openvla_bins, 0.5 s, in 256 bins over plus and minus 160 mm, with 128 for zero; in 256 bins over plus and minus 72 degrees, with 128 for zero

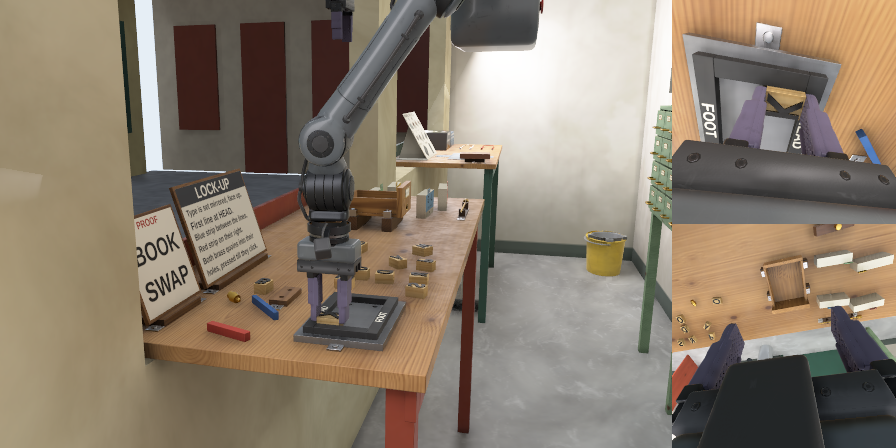R 18 -543 1799, 1 98 21, 29 -20 94, 94. L -10 146 1022, 1 98 21, -96 -5 28, 37. Base. Camera 395, -1 -98 -21

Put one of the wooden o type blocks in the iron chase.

128 128 128 128 128 128 255 128 120 127 128 128 128 127 128 128 128
